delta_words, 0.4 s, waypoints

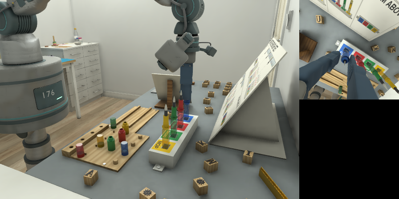R 105 217 631, 0 100 -1, -16 -1 -99, 26. Base. Camera 336, -1 34 94, 100 2 0

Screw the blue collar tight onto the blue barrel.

R right 10 ccw 45 B500500500
